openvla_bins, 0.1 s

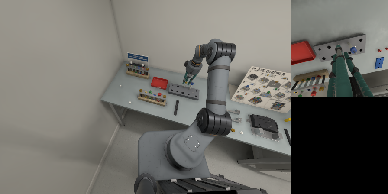R 350 -127 929, 0 53 85, 98 -19 12, 32. Camera 826, 0 -54 -84

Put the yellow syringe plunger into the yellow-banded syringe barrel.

128 128 128 128 128 128 63
